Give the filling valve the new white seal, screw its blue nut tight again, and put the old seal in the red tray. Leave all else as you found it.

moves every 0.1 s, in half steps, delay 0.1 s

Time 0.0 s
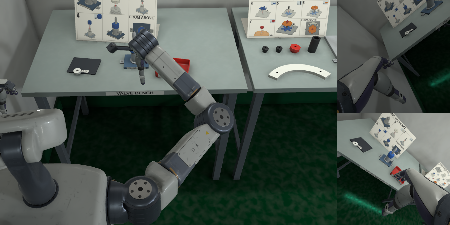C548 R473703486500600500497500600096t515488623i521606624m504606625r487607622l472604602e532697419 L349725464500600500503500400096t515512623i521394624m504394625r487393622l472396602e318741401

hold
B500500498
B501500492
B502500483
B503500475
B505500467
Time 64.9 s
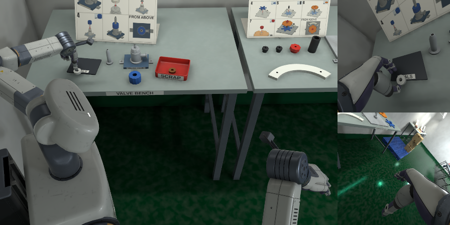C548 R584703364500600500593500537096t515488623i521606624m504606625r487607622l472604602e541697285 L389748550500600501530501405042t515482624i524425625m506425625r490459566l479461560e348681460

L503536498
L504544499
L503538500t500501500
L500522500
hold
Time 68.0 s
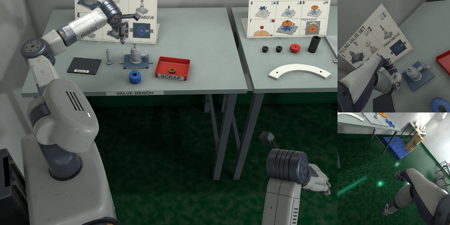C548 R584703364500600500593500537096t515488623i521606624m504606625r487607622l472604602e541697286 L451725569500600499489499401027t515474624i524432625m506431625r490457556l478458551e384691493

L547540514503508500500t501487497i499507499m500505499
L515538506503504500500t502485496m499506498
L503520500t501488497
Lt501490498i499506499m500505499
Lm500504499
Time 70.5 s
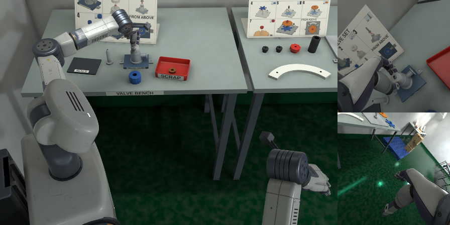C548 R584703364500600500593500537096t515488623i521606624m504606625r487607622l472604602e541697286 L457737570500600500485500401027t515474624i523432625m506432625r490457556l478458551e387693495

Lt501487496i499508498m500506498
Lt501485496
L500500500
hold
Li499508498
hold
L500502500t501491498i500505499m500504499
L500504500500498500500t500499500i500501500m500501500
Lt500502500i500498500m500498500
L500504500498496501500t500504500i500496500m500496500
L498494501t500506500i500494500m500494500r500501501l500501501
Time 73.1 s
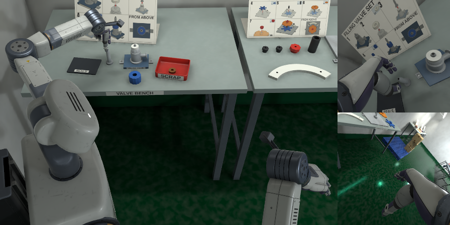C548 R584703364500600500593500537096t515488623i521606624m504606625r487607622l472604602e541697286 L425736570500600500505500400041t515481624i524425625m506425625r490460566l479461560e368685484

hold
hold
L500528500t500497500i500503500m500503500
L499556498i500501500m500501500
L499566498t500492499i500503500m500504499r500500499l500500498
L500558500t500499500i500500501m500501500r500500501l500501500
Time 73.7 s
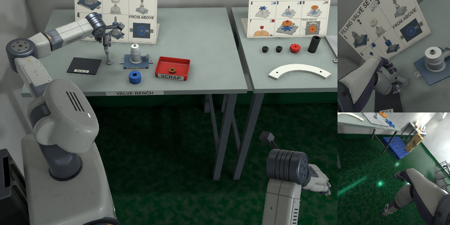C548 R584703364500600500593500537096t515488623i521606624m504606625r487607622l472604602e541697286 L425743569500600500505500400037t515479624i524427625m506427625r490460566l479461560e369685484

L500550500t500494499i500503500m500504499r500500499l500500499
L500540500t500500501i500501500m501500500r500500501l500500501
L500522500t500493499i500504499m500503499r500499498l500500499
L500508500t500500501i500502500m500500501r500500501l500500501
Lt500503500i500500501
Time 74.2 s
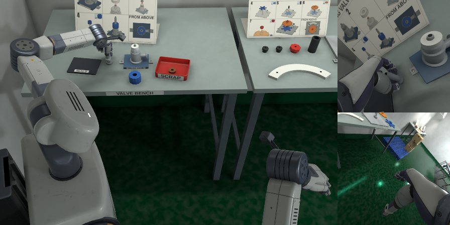C548 R584703364500600500593500537096t515488623i521606624m504606625r487607622l472604602e541697286 L425753569500600500505500400030t515474624i524430625m506429624r490460565l479461559e370686485

Li500499501
Li500499500
hold
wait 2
Lt500495500i500506500m500506500
Lt500489500i500512500m500512500
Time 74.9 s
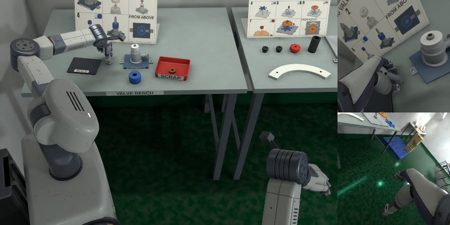C548 R584703364500600500593500537096t515488623i521606624m504606625r487607622l472604602e541697286 L425753570500600500505500400033t515477624i524430625m506429625r490460566l479461560e370686485

Lt500489500i500512500m500512500
Lt500490501i500506500m500506500
Lt500498500i500504499m500501499
Lt500497498m500503498r500500499l500500499
Lt501492496i499506498m500507497r500500497l500500497
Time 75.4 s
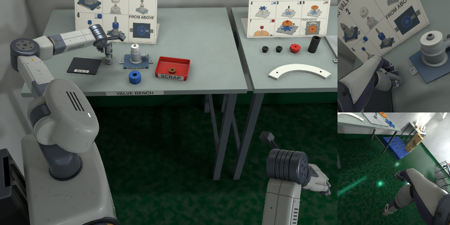C548 R584703364500600500593500537096t515488623i521606624m504606625r487607622l472604602e541697286 L425753569500600500505500400012t515468625i524441626m506440626r490460566l479461560e370686485

Lt501486495i498507498m500509497l501500497
L500498500m500507497r500500497
L500488500t501485496i498507498r500500497l501499497
L500474500m499507497r500500497
L504446499500502500500r500500497
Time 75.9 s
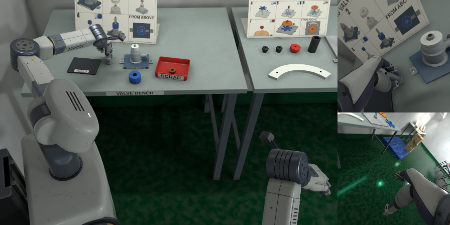C548 R584703364500600500593500537096t515488623i521606624m504606625r487607622l472604602e541697286 L425752570500600500505500400010t515467624i524442626m507441625r490460562l479460555e370685485

L510420500500506500500r500500497l500500498
L528404500500510500500e501508502
L548402500500514500500i499508497r500499497l500500498
L572418501500516500500
L591434502498516501500
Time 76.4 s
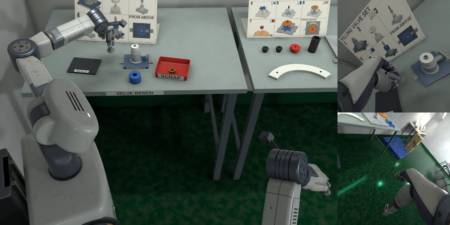C548 R584703364500600500593500537096t515488623i521606624m504606625r487607622l472604602e541697285 L432730570500600500497500400010t515467624i524442626m506441625r490460558l479460553e373687487

L606452502500514500500t501486495r499499499l500499499
L604472502500512500500
L581500502500510500500
L550524502500506500500r500498499l500499499
L518524501
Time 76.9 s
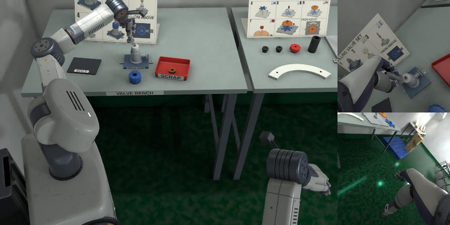C548 R584703364500600500593500537096t515488623i521606624m504606625r487607622l472604602e541697285 L455723570500600499486499401009t515466624i524443625m506441625r490459557l478459551e387692495

hold
hold
hold
hold
hold
hold
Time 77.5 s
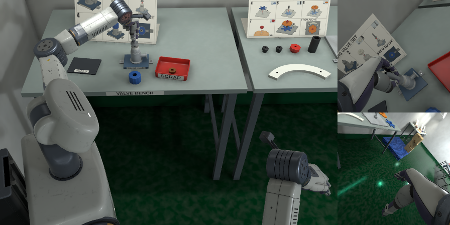C548 R584703364500600500593500537096t515488623i521606624m504606625r487607622l472604602e541697285 L457726570500600500485500401009t515466624i524443625m506441625r490457556l478458551e389693495

L500500500
L502504499
L503506500
L500508500
L500508500
L500508500
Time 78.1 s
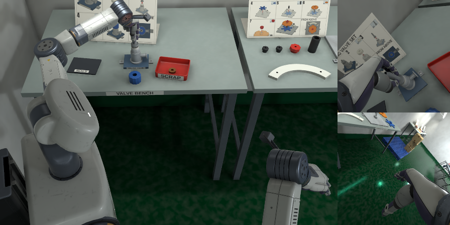C548 R584703364500600500593500537096t515488623i521606624m504606625r487607622l472604602e541697285 L457727571500600500485500401009t515466624i524443625m506441625r490457556l478458551e388693495

L500508500
L500508500
L499506498
hold
hold
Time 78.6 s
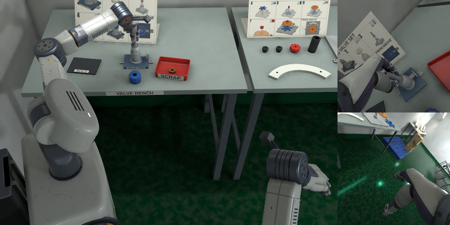C548 R584703364500600500593500537096t515488623i521606624m504606625r487607622l472604602e541697285 L457729570500600500485500401009t515466624i524443625m506441625r490457556l478458551e388693495

hold
Lt501493498i499504499m500504499
L500502500500498500500t500499500i500500501m500501500
L500502500500496500500t500502500i500498500m500498500
L500502500500496500500t500504500i500496500m500496500
L500502500500496500500t500511500i500486500m500489500r500501502l500501501
L500496500500496500500t500523500i500479499m500479499r500503503l501503503
L500470500500496500500t500525500i499476500m500477500r500502506l500501504
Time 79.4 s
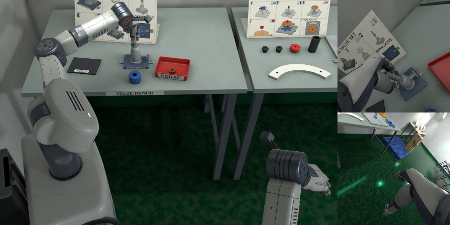C548 R584703364500600500593500537096t515488623i521606624m504606625r487607622l472604602e541697285 L457729570500600500488500401026t515474624i524433626m506434625r490458557l478459551e388693495

L500442500500496500500t500518500i499481499m500480500r500501504l500501503
L502418499500490500500l501501506
L503410490500484500500r500500502
L503432459500480500500i500499500m501499500r500500502
L503466426501476502500r500500502
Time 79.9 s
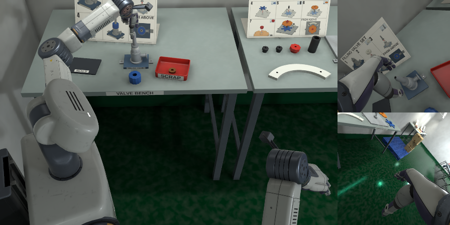C548 R584703364500600500593500537096t515488623i521606624m504606625r487607622l472604602e541697285 L457714570501600500495500400071t515496624i523411625m506410625r490459562l479461558e394694497

L501498408501474502500r500500502
L500522403498472501500r500500502
L502546409497470500500r500500502
L504564418498470501500
L503580439498472501500
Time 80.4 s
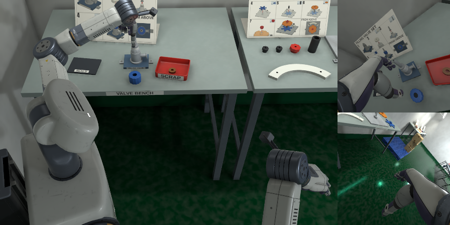C548 R584703364500600500593500537096t515488623i521606624m504606625r487607622l472604602e541697285 L458715546501600501522501402071t515496624i523411625m507410625r490460565l479461559e387692495

L502594458497472500500
L499600480497476500500
L499600493498480501500
L500582497498484501500
L502560499500490500500
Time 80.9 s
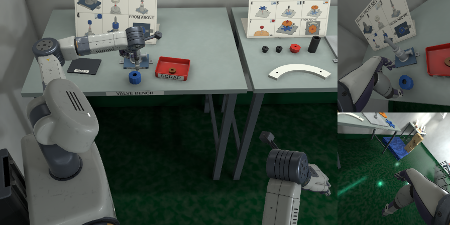C548 R584703364500600500593500537096t515488623i521606624m504606625r487607622l472604602e541697285 L458737538500600501541501409071t515496624i523411625m507410625r490460566l479461559e388692495

L500530500500496500500
hold
hold
L500500500
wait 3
L499518498t500497500i500502500m500501500
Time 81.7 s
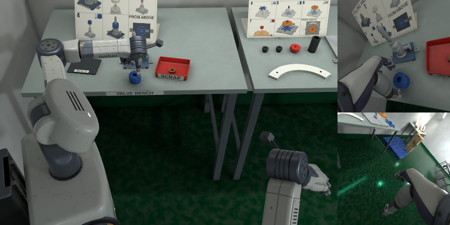C548 R584703364500600500593500537096t515488623i521606624m504606625r487607622l472604602e541697285 L458745538500600500546500411071t515496624i523411625m507410625r490460566l479461559e389693496

L499536498t500491500i500505500m500504499r500500499l500499499
L499544498t500497500i500502500m500502500r500500501l500499500
L500536500t500491500i500505500m500505500r500500499l500499499
L500522500t500503500i500499500m500500501r500500501l500500501
hold
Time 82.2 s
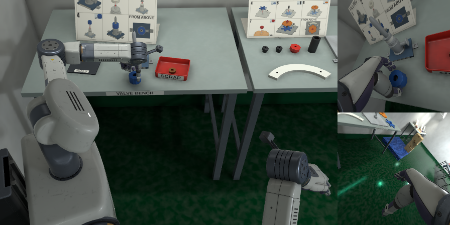C548 R584703364500600500593500537096t515488623i521606624m504606625r487607622l472604602e541697285 L458753538500600500546500411062t515490624i523414625m507413625r490460566l479460559e389694496

Lm500498500
hold
hold
Lt500494500i500506500m500506500
Lt500496500i500502500m500502500
Lt501485499i500507500m500507499r500500498l500500498
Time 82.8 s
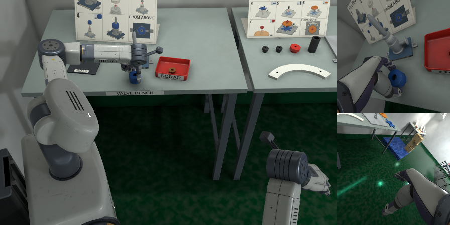C548 R584703364500600500593500537096t515488623i521606624m504606625r487607622l472604602e541697285 L458754538500600500546500411060t515491624i523416625m507415625r490460566l479461560e389694496

Lt500496500i500505500m500505500r500501500l501500500
Lt500496500
Lt500497500i500502500m500502500r500500501l500500501
Lt501481497i500507499m499507498r500499498l500500498
Lt502468492i499514498m499513496r500500497
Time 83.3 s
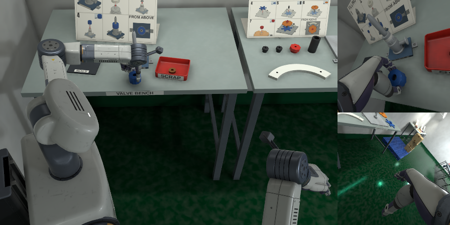C548 R584703364500600500593500537096t515488623i521606624m504606625r487607622l472604602e541697285 L458754538500600500546500411050t515485624i524420625m507420625r490460566l479461560e389694496

L500496500t503465490i499516498m499516496r500500497l501500497
L500470500499498498500t503467491i498517497m500517496r500500497l501500497
L500440503499494498500t502471492m500516496r500500497
L500414510500488500500t502474494i499514498m500514497r500500497l500500498
L499400518500482500500t501478495i499511499m500511498r500500497l500500498
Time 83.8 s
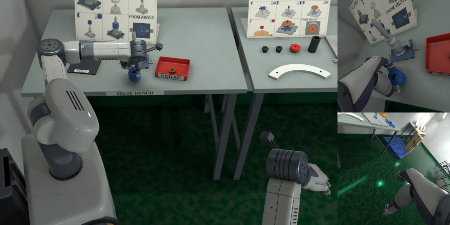C548 R584703364500600500593500537096t515488623i521606624m504606625r487607622l472604602e541697285 L458746538500600500548500412046t515482624i524421625m506420625r490460561l479461555e390693496

L499400531500478500500t501482496i499510499m500510498l500500498
L500408538500478500500t501484497i499508499m500508498r500499497l500499498
L502440532498484501500t501486498i499508499m500508499l500499498
L502468522498490501500t501487498i499507499m500507499
L500484516501494502500t501485497r499499499l500499499
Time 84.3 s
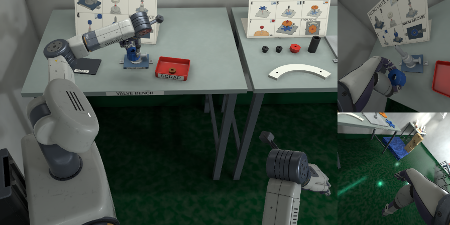C548 R584703364500600500593500537096t515488623i521606624m504606625r487607622l472604602e541697286 L458725545501600499562499421047t515483624i524421625m506420625r491459558l479460552e397696498

L498484514503494500500t501484497i499508499m500508498
L499484511501494502500t501482497r499499499l500499499
L500484513500494500500t501481496i499510499m500510498r500498499
L500482513500494500500t501480496
L500484513500494500500
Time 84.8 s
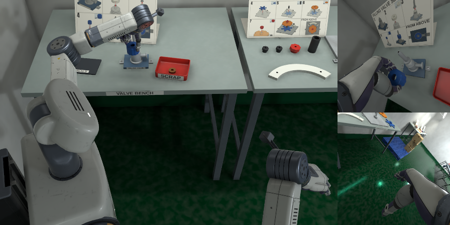C548 R584703364500600500593500537096t515488623i521606624m504606625r487607622l472604602e541697285 L458720549500600500566499425047t515483624i524421625m506420625r490458556l478458551e401692499

L498482514
L498484514500496500500
L500470526501490502500e520466499
L500444548503480500500e541442501
L497430571502476499500e561438500
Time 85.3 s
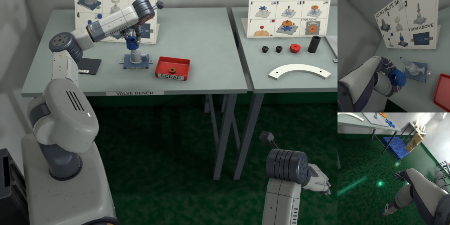C548 R584703364500600500593500537096t515488623i521606624m504606625r487607622l472604602e541697285 L458715554500600499570500429047t515483624i524421625m506420625r490457556l478458551e404688499

L496438582500478500500e581444499
L499472570500482500500
L499516541503488500500
L499534518
L499522506
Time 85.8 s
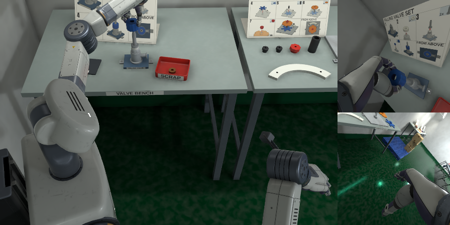C548 R584703364500600500593500537096t515488623i521606624m504606625r487607622l472604602e541697286 L457707570500600500582500442047t515483624i524421625m506420625r490457556l478458551e419678499

L500506500500500500500
L502500499
hold
hold
hold
